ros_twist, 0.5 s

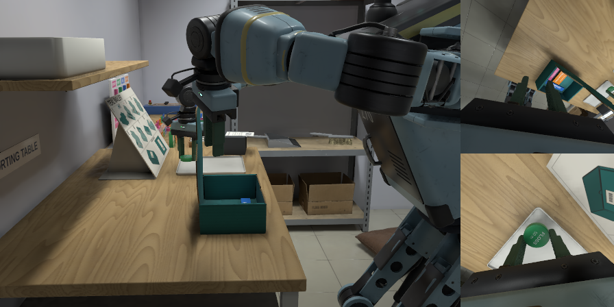R 603 -401 60, 1 1 -100, 83 -56 0, 47. L 497 236 248, 1 -24 -97, 37 -90 23, 36. Base. Camera 476 1060 439, -1 -97 -25, -100 1 -1

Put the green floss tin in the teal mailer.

right_twist: {linear: {x: -0.182, y: 0.095, z: 0.072}, angular: {x: 0.00, y: 0.01, z: -0.61}}
right_gripper: {position: 0.045}
left_twist: {linear: {x: 0.000, y: 0.000, z: 0.000}, angular: {x: 0.00, y: 0.00, z: 0.00}}
left_gripper: {position: 0.036}
cmd_vel: {linear: {x: 0.000, y: 0.000}, angular: {z: 0.000}}
